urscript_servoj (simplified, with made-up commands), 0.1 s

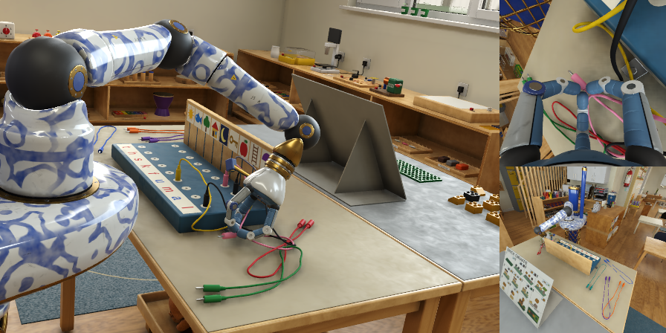R joints -25 82 -60 83 52 89 -38, 432 -74 767, -59 8 -80, 79 -10 -60, 8, tips 0 -12 133, 12 7 133, -8 4 133. Torso joints 525. Base. Camera -364 -764 1244, 73 62 -30, 67 -73 12
servoj([-0.4356, 1.4260, -1.0422, 1.4524, 0.9026, 1.5598, -0.6717])
rq_move(241)
set_thumb([0.000, -0.012, 0.133])
set_index([0.012, 0.007, 0.133])
set_middle([-0.008, 0.004, 0.133])
set_torso([0.525])
set_base([0.000, 0.000, 0.0000])

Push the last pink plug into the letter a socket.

servoj([-0.4396, 1.4055, -1.0498, 1.4607, 0.8850, 1.5726, -0.6727])
rq_move(255)
set_thumb([0.000, -0.006, 0.129])
set_index([0.002, 0.002, 0.127])
set_middle([-0.001, 0.001, 0.127])
set_base([0.000, 0.000, 0.0001])
